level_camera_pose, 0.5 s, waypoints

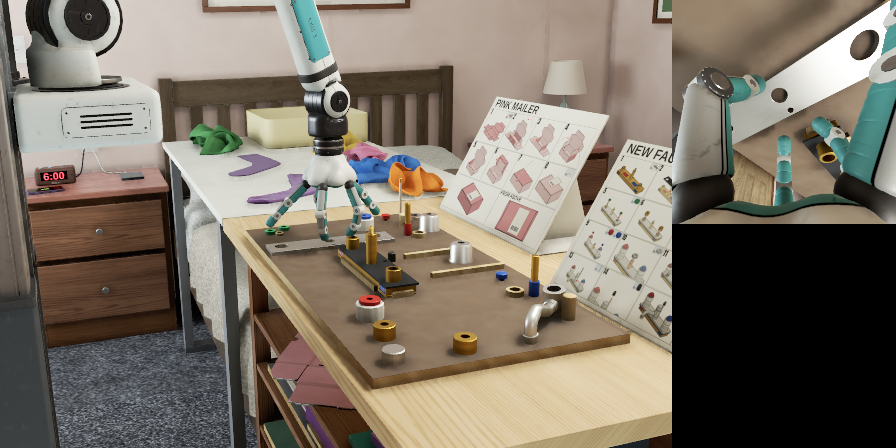R -20 402 1476, 0 100 -1, 35 -1 -94, 71, tips 0 -44 147, 113 -37 129, 26 35 147, -26 35 147, -113 -37 129. Base. Camera 457, -1 26 97, 100 2 0
R495601619500600499535499406071t500500500i500500500m500500500r500500500l500500500 B500500500

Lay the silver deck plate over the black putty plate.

R495605619500600500531500405071l500500501
